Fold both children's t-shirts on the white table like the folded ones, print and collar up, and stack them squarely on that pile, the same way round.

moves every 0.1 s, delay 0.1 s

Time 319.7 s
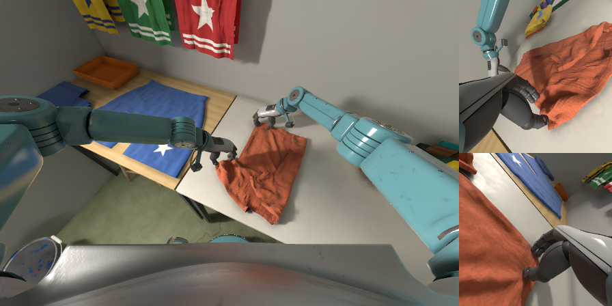C557 R537635379505599510410500544036t515521624i521572625m504572625e573564301 L492626325500600500410500457040t515481624i521425625m504425625e404550299 E500557

L500518498
L500515500
L499511500
L500506500
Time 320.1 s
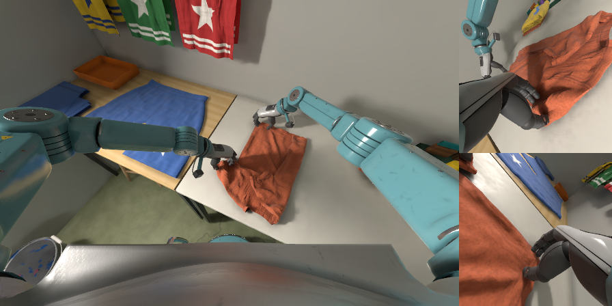C557 R537635379505599510410500544036t515521624i521572625m504572625e573564301 L491633324500600499410499457040t515481624i521425625m504425625e405555298 E500557

L500502500
Ri501500500
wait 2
Rt500500501 L500501500
R500502500 L500502500
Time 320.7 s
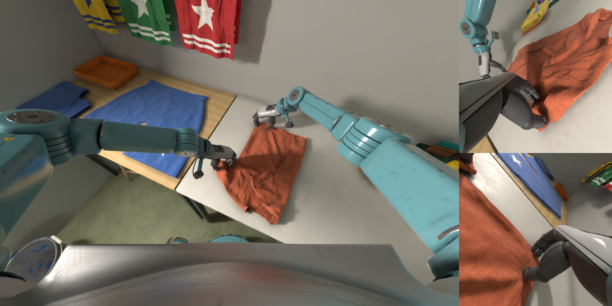C557 R537635379505599510410500544036t515521624i521572625m504572625e573564301 L491634324500600500410500457040t515481624i521425625m504425625e406556298 E500557

L500503500
L500503501
L500503501
Rt500500499 L500503500
hold
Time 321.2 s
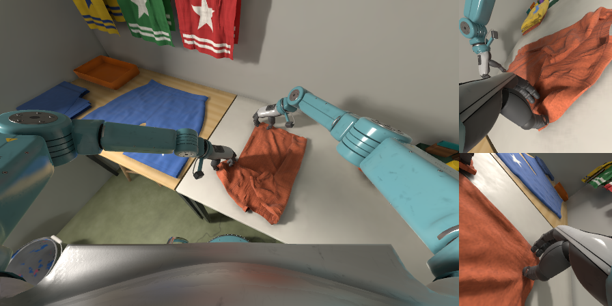C557 R537635379505599510410500544036t515522625i521572625m504572625e573564301 L492635325500600500410500457040t515481624i521426625m504426625e406557298 E500557

Rt500499499 Li499500501m501500501
hold
Lm501499501
Ri499501500
Rt500501500i500498500m500498500 Lt500497500i500503500m500503500
R501502499t500504500i500496500m500495500 Lt500495500i500506500m499505500
R502502499 L499503500t500495500
R503503499i500496500m500495500 Lt500495500i500506500m500505500
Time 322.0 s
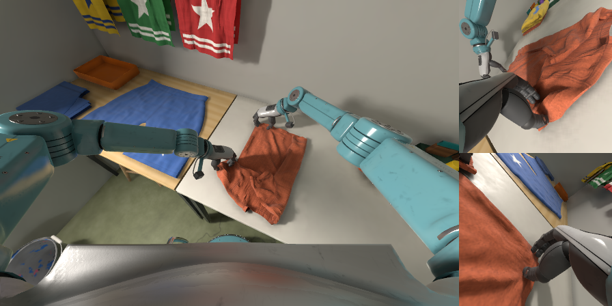C557 R537635379505599510410500544034t515522624i521571625m504570625e573565301 L492635324500600500410500457036t515479625i521428626m504429625e406557298 E500557

R503503499t500503500i500496500m500495500 Lt500495500i500506500m500505500
R503503499i500496500 Lt500495500i500506500m500505500
R503502499t500503500i500496500m500495500 Lt500495500i500507500m500505500
R503503498i500496500m500495500 Lt500495500i500507500m500505500
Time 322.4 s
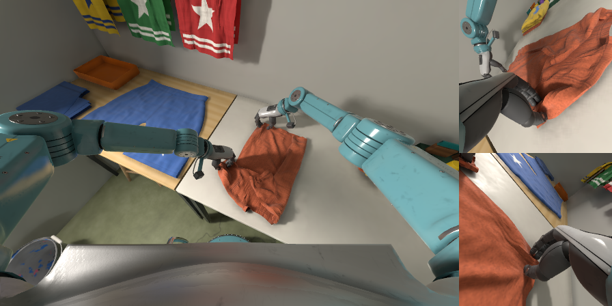C557 R538635379504599510410500544024t515526624i521566625m504564625e574565301 L492635325500600500410500457024t515474625i521435626m504435625e406557298 E500557

R503503498t500502500i500496500m500495500 Lt500495500i500507499m500505500
R503503498t500502501i500496500m500495500 Lt500495500i500508499m500505500
R504503499t500502501i500496500m500495500 Lt500495500i500507499m500505500
R504503499t500503501i500496500m500495500 Lt500494500m500505500
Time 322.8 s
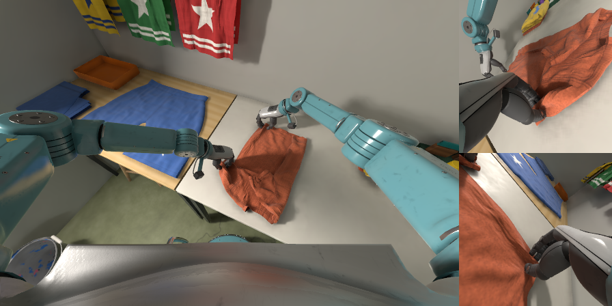C557 R539635378504599510410500544016t515529624i521562625m504559625e576565300 L492635325500600500410500457012t515468625i521442626m504441625e406557298 E500557

R504503499t500503500i500496500m500495500 Lt500494500i500506500m500505500
R503503498t499504500i500496500m500495500 Lt500494500i500506500m500505500
R503503498t499504500i500495500m500495500 Lt500493500i500507499m500505500
Ri500495500m500494500 Lt500492499i500507498m500506500
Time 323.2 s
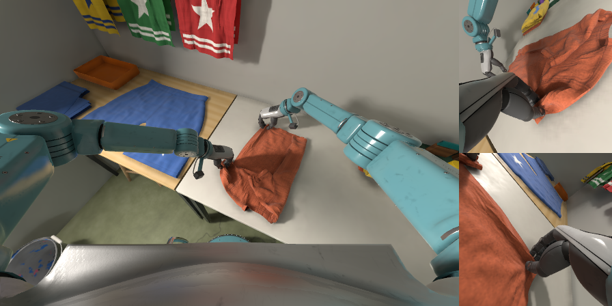C557 R540635377504599510410500544006t516534624i521557625m504553626e577565300 L492635325500600500410500457003t515464625i521447626m504446626e406557298 E500557

Rt500504500i500495500 Lt500496498m500506499
Rt500505500i500494499m500496499 Lt501488496i499508497m500504498
R502503500t500506500i500494499 L499503500t503474490i498516493m501507495
R502503500t500502500 Lt504463484i497523489m501510494
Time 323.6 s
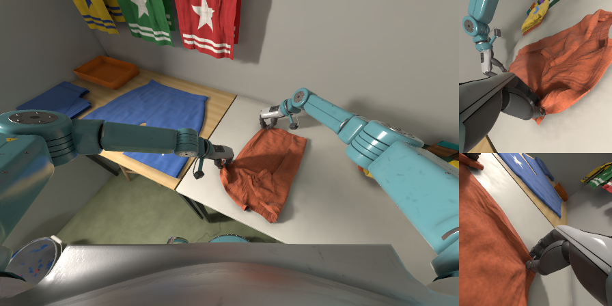C557 R540635377504599510410500544001t515535625i521553626m504549626e578565299 L492635325500600500410500457000t515465626i521449626m504449626e406557298 E500557

Rt501515495i499489496m501493497 Lt505460481i497525487m501512493
Rt503528488i498481492m501489494
Rt504537482i497476488m502485492
Rm502486492
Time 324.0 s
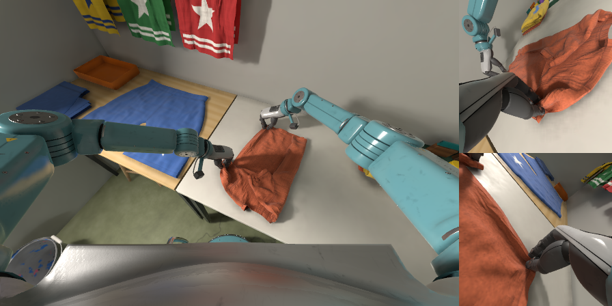C557 R541635377504599510410500544000t515536625i521551626m503549627e578565299 L492635325500600500410500457000t515462625i522448626m502450625e406557298 E500557

Rm503488493
Rt504536482
hold
R501501500 L500498500500499500500
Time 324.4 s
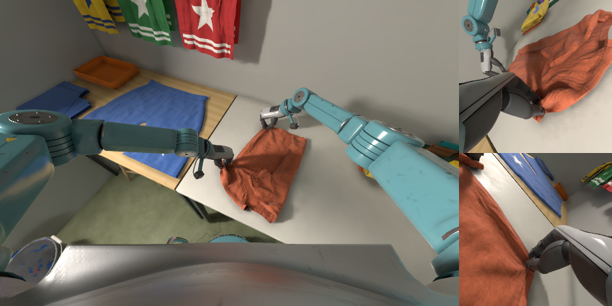C557 R541635377505599510410500544000t516537625i521551626m504547626e578565299 L492635325500600500410500457000t515462625i522448626m502450625e406557298 E500557

R501499500 L500492499500497500500
R501497500 L502487499501496499500
R501496500 L504485498501495499500
R501495499 L507485497500495499500
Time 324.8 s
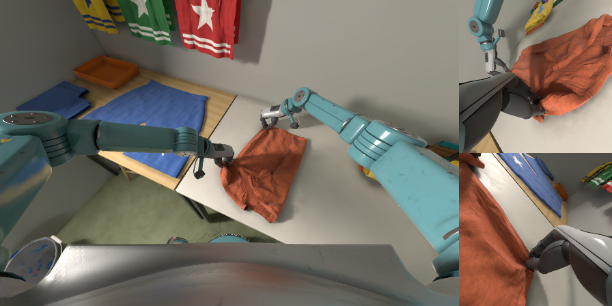C557 R541634377505599509410500544000t516537625i521551626m504547626e579565299 L492631324501600501412501453000t515462625i522448626m502450625e405556297 E500557

R501495499 L509485496500496499500
R502495500 L510486495501496500500
R502495499 L511487495501496500500
R502495499 L513488495501496499500
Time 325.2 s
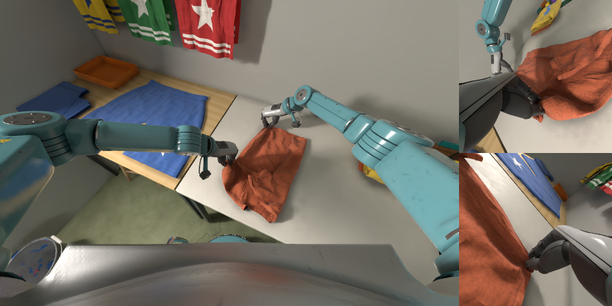C557 R542632377505599510410500544000t516537625i521551626m504547626e581564299 L496624322501600501415502447000t515461625i522448626m502450625e405557297 E500557

R502496499 L515489494501496499500
R502496499 L516491493500496499500
R503497498 L516492493500496499500
R503498498 L517494493501496499500
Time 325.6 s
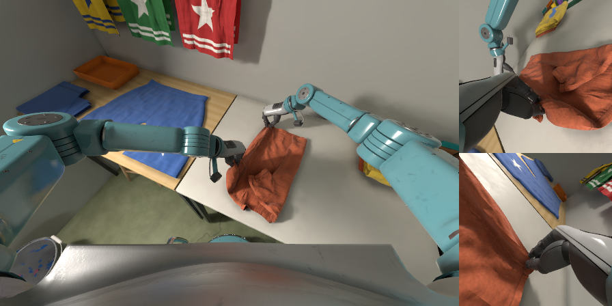C557 R543630376505599510410500544000t516537625i521551626m504547626e583563298 L502620320503600502419503442000t515461625i522448626m502450625e409558298 E500557

R503498499 L517495492501496499500e516504504
R503498499 L518497492501496499500
R503499499 L518499493501496499500
R503500498 L517501492501495499500
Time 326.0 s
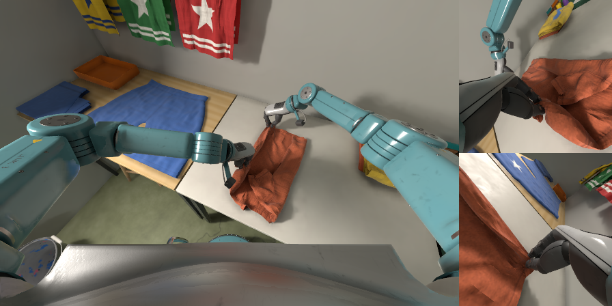C557 R544629376505599510410500544000t516537625i521551626m504547626e585563298 L510618317504600504422505437000t515461625i522448626m502450625e415561300 E500557

R502500498 L517502493501495500500
R502500499 L516504493500496500500
R503501499 L516505493500496499500
R503502499 L515507493501496499500
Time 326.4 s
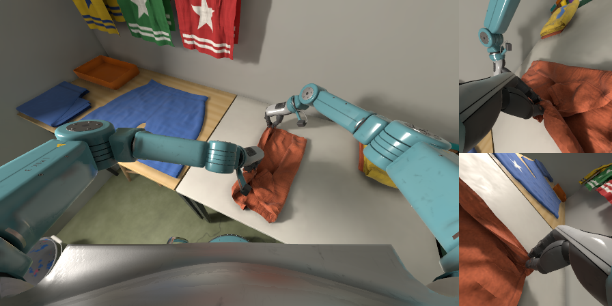C557 R545629375505599510410500544000t516537625i521551626m504547626e586563297 L517619314504600504427506432000t515461625i522448626m502450625e423565300 E500557

R502502499 L513508494501496499500
R502502499 L509507496501497499500
hold
hold
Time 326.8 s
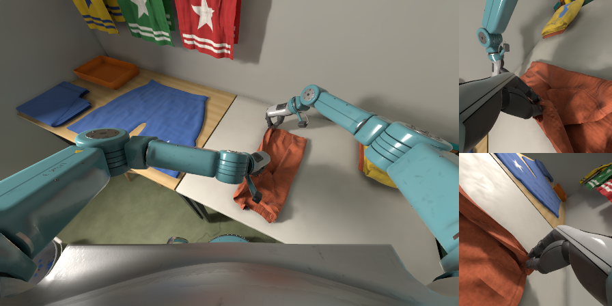C557 R546630374505599509410500544000t516537625i521551626m504547626e587563297 L522622311505600506430508429000t515461625i522448626m502450625e429570299 E500557

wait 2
L501501499
L505504496500498500500
R500500499 L509508494500497500500e512506498
R501502498 L510511493500496499500e513508496
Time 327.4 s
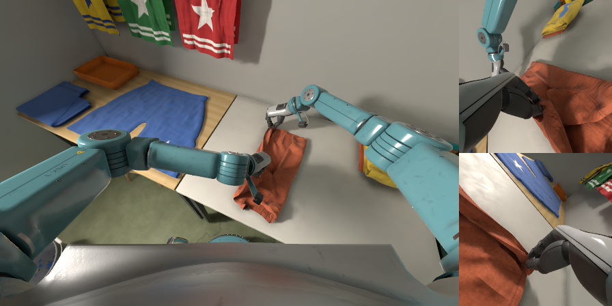C557 R546630374505599510410500544000t516537625i521551626m504547626e587563296 L523623311506600506431508428000t515461625i522448626m502450625e430571298 E500557

R502504499 L509513493501496499500
R502504499 L507515494501496499500
R501504499 L504514496501496499500
R501503500 L502509497
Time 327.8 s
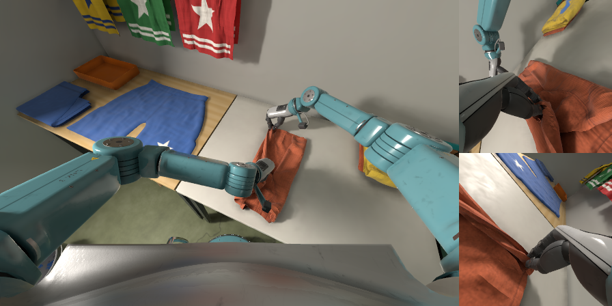C557 R547631374505599510410500544000t516537625i521551626m504547626e587564296 L527628308506600507436510424000t515461625i522448626m502450625e435575296 E500557

hold
hold
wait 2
R501501498t503532485i498481490m501491494 L501500500t504467484i497522489m503508495
R501502497499500499500t501513494i499497497m500506499 Lt502486493i499503498m502497498
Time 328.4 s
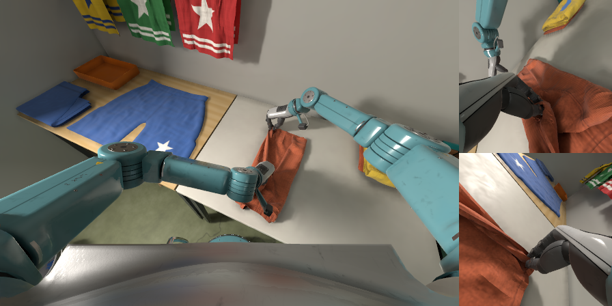C557 R547632374505599510410500544000t516537625i521551626m504547626e587564296 L527630307507599508437510423000t515461625i522448626m502450625e436577295 E500557

R502501498499500498500t500490499i500516500m498522501 Lt501509499i499487501m501485501
R502499499499500498500t499481500i501521500m497523500 L501499500t500517499i499482500m501480501
R503499499499500498500t499477500i500523499m497522499 L501499499t500521500i499480499m501480501
R503499499499500498500t499486500i500513499m499510498 L502499499t500514500i500488498m501489500
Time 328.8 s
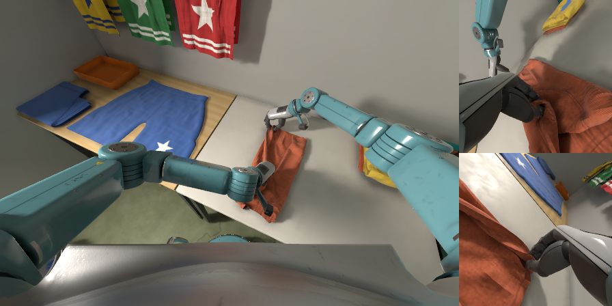C557 R548632373507599508410502544017t516532624i521563626m505565627e588564296 L528630307507599508437510423013t515466624i521439627m503438625e436577295 E500557

R503499499t500496500i500504500m500504499 L502499499t500505500i500496499m501496500
R503499498499500498500 L502499499
R503499498 L502499499m500501500
R502499499499501498500 L502499499
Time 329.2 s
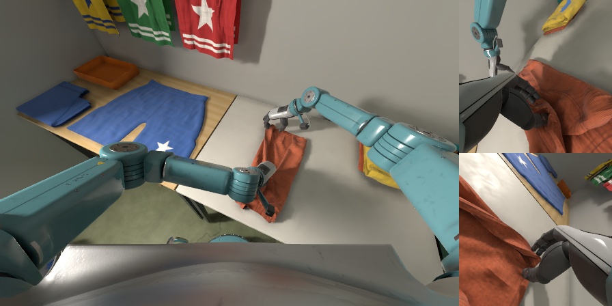C557 R549632372509599507410505544041t515518624i521575625m504575625e588563296 L528630307507599508437510423037t515479624i521427625m504427625e437577295 E500557

R503499499499501498500 L502498499
R503499498499500498500 L502497499
R503499498 L502496499
R503499498499500499500 L502496500
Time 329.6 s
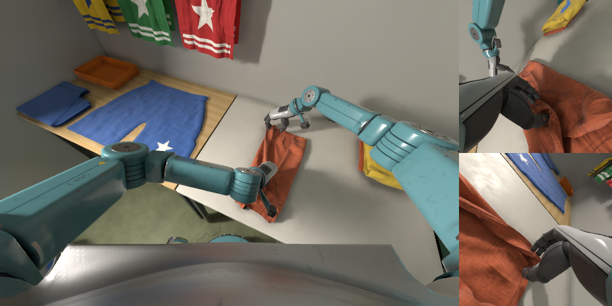C557 R550631372512599506411509544041t515519624i521574625m504575625e589562296 L529629306507599508437510423036t515479624i521428625m504428625e438577295 E500557

R506499498 L502494500
R508499496 L501492500
R511500495 L500491499
R513501494 L499490500
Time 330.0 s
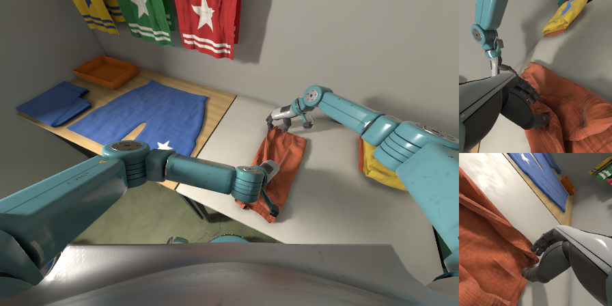C557 R553631370513599505411510544041t515519624i521574625m504575625e591562295 L530626306507599508437510423036t515479624i521428625m504428625e439576295 E500557

R514501493 L497488502e498492506
R515500493 L495487502
R515500494 L493488503
R515500494 L491490504
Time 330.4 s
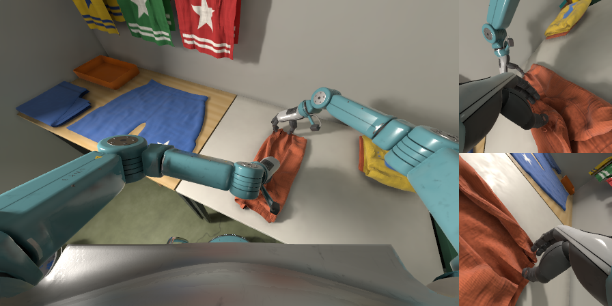C557 R559631368513599505411510544041t515519624i522575625m504575625e596562292 L529621307507599508437510423036t515479624i521428625m504428625e437573297 E500557

R515500493e511495494 L489491506
R514500493e511495494 L487493506
R514498494 L485495506
R513496494 L484497507
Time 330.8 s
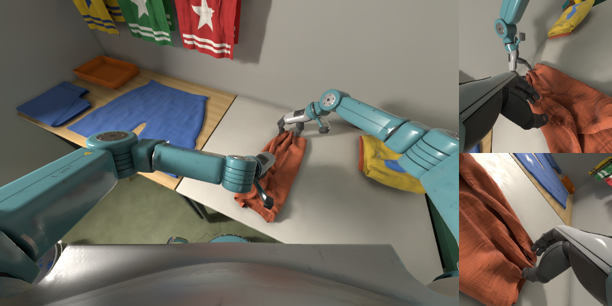C557 R565631365513599505411510544041t515519624i522575625m504575625e601561289 L524617309507599508437510423036t515479624i521428625m504428625e433571298 E500557

R511491495 L484499508
R508487496 L486501507
R506484498 L488502506
R505485499 L490502504
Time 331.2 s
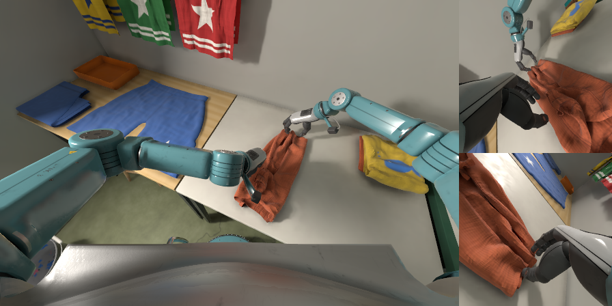C557 R570627363513599505411510544041t515519624i522574625m504575625e605559287 L518617312507599508437510423036t515479624i521428625m504428625e426570298 E500557

R502490499 L495501502
hold
hold
hold
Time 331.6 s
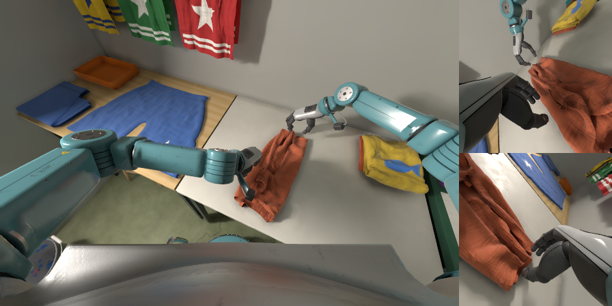C557 R571623362513599505411510544041t515519624i522574625m504575625e607557286 L515617313507599508437510423036t515479624i521428625m504428625e423570298 E500557

hold
R497499501500500498500t500506500i500495500m500496500 L501505500499499501500t500496500i500505500m500505500
R495498502499501497500 L502510501498498502500
R493497502499501497500t500506500i500495500m500496500 L502512501498497502500t500496500m500505500e507502500
R492497502499501497500t500504500i500496500m500496500 L502512501498496502500t500496500i500503500m500503500
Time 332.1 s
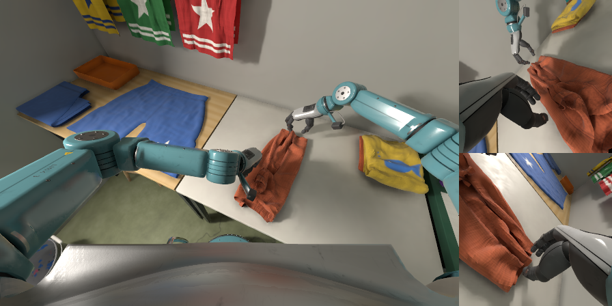C557 R570623363516599504411512545034t515523624i521571626m504572625e606557287 L515619313505600507438508422030t515476624i521431625m504431625e424570298 E500557

R490498502498500497500m500496500 L503512501498497501500
R490499502498501496500t500506499i499495499m500498500 L503512500498497501500t500494499i500504499m500503499
R490498503498502496500t500501500i500499500m500499500 L503512500498497502500t500499500i500501500m500501500
R489498503498502496500m500499500 L505511498498498502500t500496499i500503499m500502499
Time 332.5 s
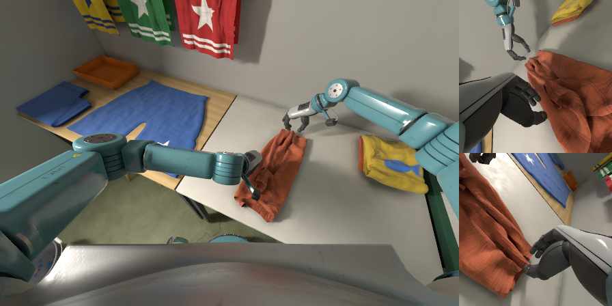C557 R566622363521598502413518545025t515527624i521567625m504568625e604556289 L516625313503600504442505419023t515472624i521434625m504435625e427572297 E500557

R490500503497501495500 L508507497498498501500t501489497i500508498m500504499
R490500503497501495500 L512503496t500501500i500499500m500499500
R490501503498501495500t500499500 L516501494t499504501
R490502502498501495500 L519501492t499507502
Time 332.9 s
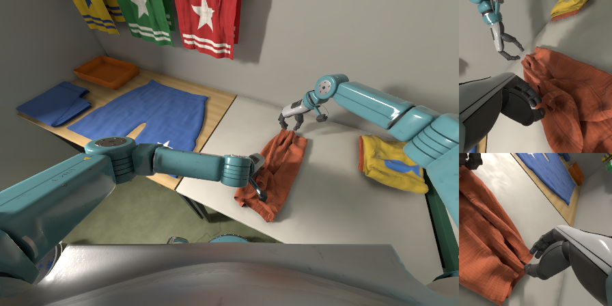C557 R562621365527596497415525546024t515528624i521566625m504567625e599555293 L520628312501600501444501417011t516465622i521440624m504438624e432574296 E500557

R490501502498501496500 L520501492e520501500
R492501502498501496500 L519501493
R492503502498501496500 L519501493
R493503501498502496500 L520501492
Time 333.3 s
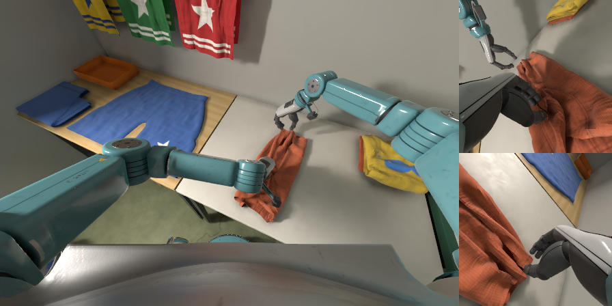C557 R558622365533594494418532547025t515527624i521566625m504567625e594554297 L528628309501600501444501417022t515472624i521435625m504435625e440575296 E500557

R493503501498501496500 L520501492e520507492
R494504501498501496500 L520501493e519512488
R495505501498501496500 L520501493e519514485
R496506501498500496500 L520501493e520513485
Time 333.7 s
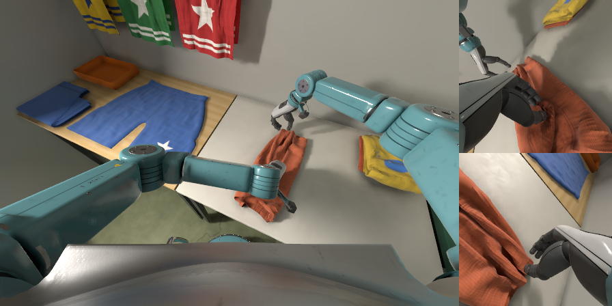C557 R556623366539592490421538547025t515527624i521566625m504567625e589554299 L537629306501600501444501417022t515472624i521435625m504435625e449578293 E500557

R497508500 L521499493
R499510500 L519497494
R500509500 L512491495501502499500
R500508500 L504485495502504499500
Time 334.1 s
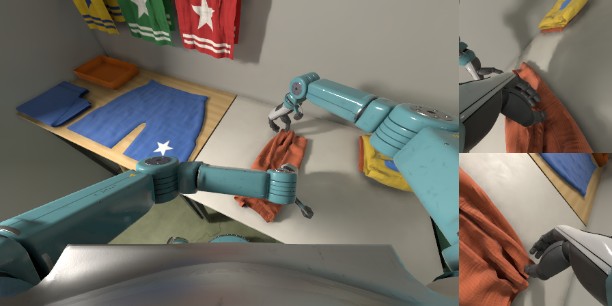C557 R555627366542590489422542547025t515527624i521566625m504567625e585555301 L545628303501600501444501417022t515472624i521435625m504435625e457581288 E500557

R500506499 L500482496503504498500
R501505499 L498483497502504498500
L495486498502504499500
R501503500 L492488500501504499500
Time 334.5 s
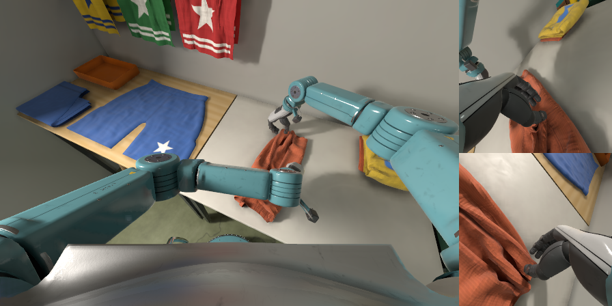C557 R555629366542590489422542547025t515527624i521566625m504567625e584557300 L546622301503600504440505420022t515472624i521435625m504435625e457580289 E500557

L490490501501504499500
R501501500 L488491502501503499500
R501501500 L486493502501503499500
L484494503501503499500
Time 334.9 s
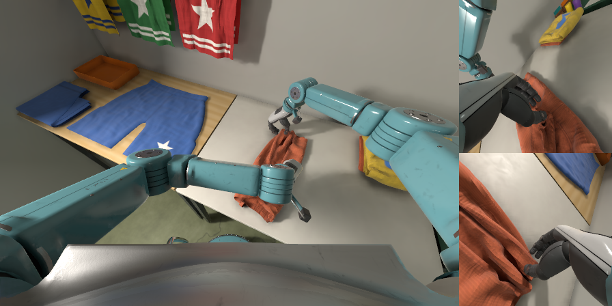C557 R555630365542590489422542547025t515527624i521566625m504567625e584557300 L542617302505600506436508424022t515472624i521435625m504435625e451579292 E500557

L483495504501503500500
R500500500 L483496504500503500500e482495506
R501500499 L484498504500502499500e481495505
L486499503501502499500
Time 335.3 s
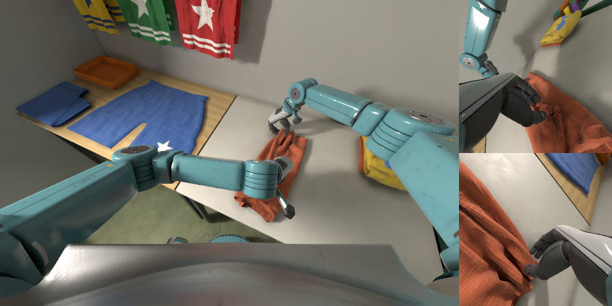C557 R555630365542590489422542547025t515527624i521566625m504567625e584557300 L535615303506600507432509427022t515472624i521435625m504435625e443578294 E500557

L491500502
R500501500 L497500501
hold
hold
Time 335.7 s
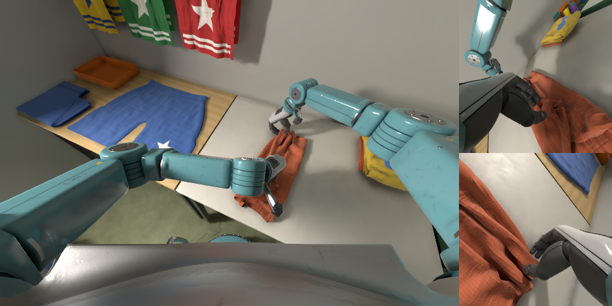C557 R556631365542590489422542547025t515527624i521566625m504567625e585557300 L531614304507599508431511428022t515472624i521435625m504435625e438577295 E500557

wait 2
Rt500503500i500497500m500498500
R501499500t500505500i500495500m500496500
Ri500495500
R501499499t500504500i500494500m500496500
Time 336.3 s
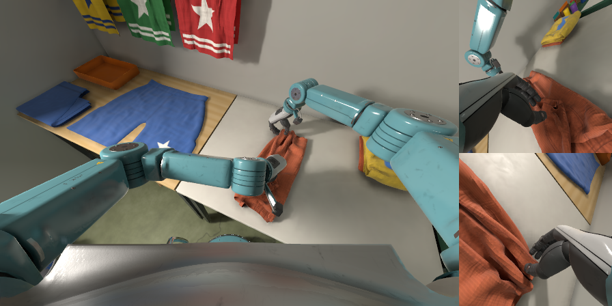C557 R556631365542590489422542547019t515530624i521563626m504564625e585557300 L531614304507599508431511428022t515472624i521435625m504435625e438577295 E500557

R501499499t500504500i500494500m500496500
Rt500504500i500494500m500496500
R501499500t500504500i500494500m500496500
Rt500504500i500494500m500496500
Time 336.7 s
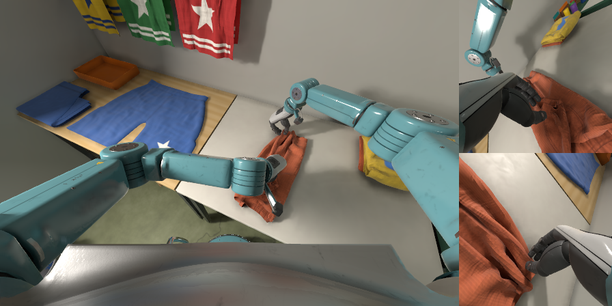C557 R556630365542590489422542547009t515534624i521557626m504560625e585557300 L531614304507599508431511428022t515472624i521435625m504435625e438577295 E500557

Rt500504500i500494499m500496500
Rt500504500i500493499m500496500
Rt500505500i500494498m500496500
Rt500506500m500495501
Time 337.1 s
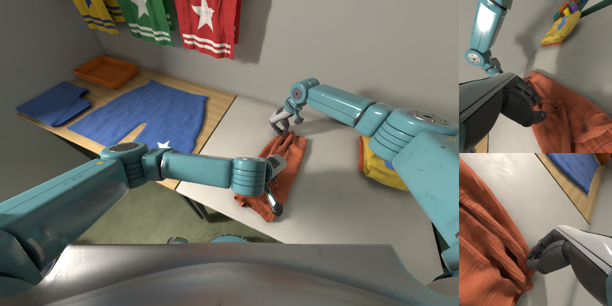C557 R556630365542590489422542547001t515537625i522551626m504555625e586557300 L531614304507599508431511428022t515472624i521435625m504435625e438577295 E500557

Rt500507499m500495500
Rt500503499i499499500m500495500
Rt501509497i498495498m500498498
Rt503521492i497487495m500495497
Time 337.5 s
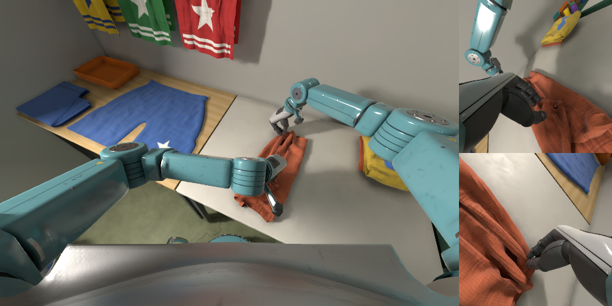C557 R556630365542590489422542547000t514539625i522552626m504550626e586557300 L531614304507599508431511428022t515472624i521435625m504435625e438577295 E500557

Rt505532485i497479490m501492495
Rt506535482i498476488m501491495
hold
Rt505529484
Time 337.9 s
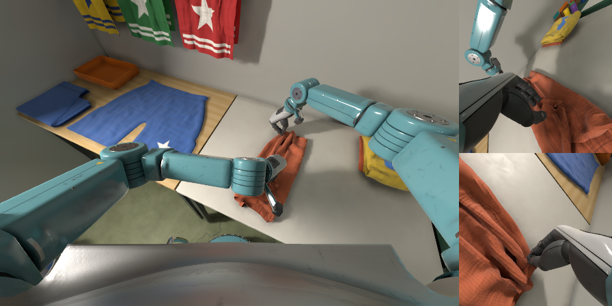C557 R556630365542590489422542547000t514546623i521548625m506550625e586557300 L531614304507599508431511428022t515472624i521435625m504435625e438577295 E500557

hold
R499499500500500501500
R498496501501500503500
R496494503502500505500
R494493504503499506500
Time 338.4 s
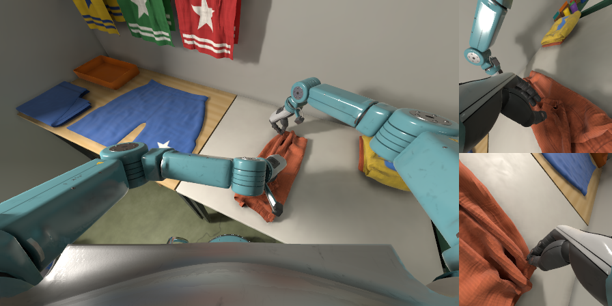C557 R555629365539591490421539547000t514546623i521549625m507550625e586557300 L531614304507599508431511428022t515472624i521435625m504435625e438577295 E500557

R492495504503499507500
R490496505504499507500
R490498505504499507500t505526487i498482491m498490495
R490498505504499507500e502501499
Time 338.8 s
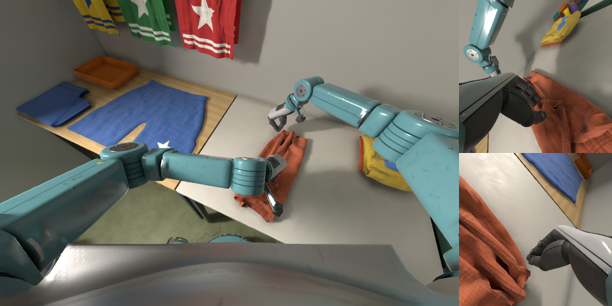C557 R551627368530595495417529548000t514546623i521549625m507550625e588557299 L531614304507599508431511428022t515472624i521435625m504435625e438577295 E500557

R490499505504499507500t505525487i498483491m498491495e502501499
R491499505503499506500t504520490i499486493m499492496
R494500503502500504500t504514493i499490495m500495497
R497499502t503508496i501494498m501497499
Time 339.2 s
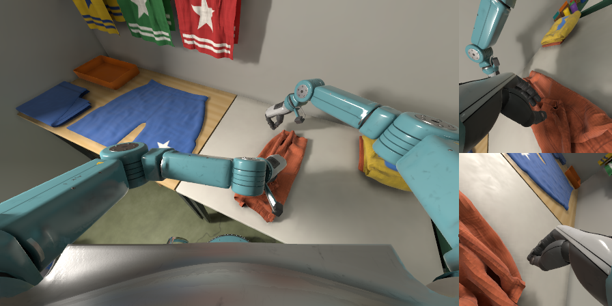C557 R547627370521598500414519548000t511547623i518549625m502550625e588558298 L531614304507599508431511428022t515472624i521435625m504435625e438577295 E500557

Rt504504498i504496499m501499500
Rt501498500i501500501m500501501
Ri500501500
R501500499t500496500i500502501m499502501
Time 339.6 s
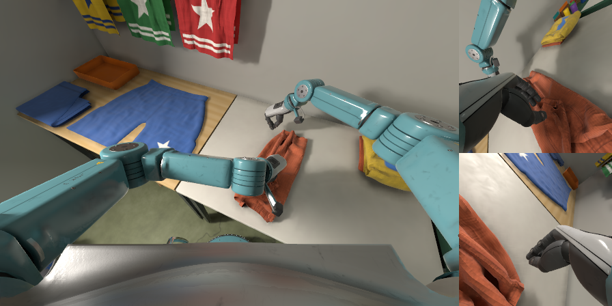C557 R547626370520598501414518548000t513545623i523550626m503551626e588558298 L531614304507599508431511428022t515472624i521435625m504435625e438577295 E500557

R504500496499500499500t500488501i502512503m499510501
R506501494499500498500t501479501i503520503m499519502
R507501493499500497500t501479501i500518500m500515500
R507501493498500497500i499515499m501513499
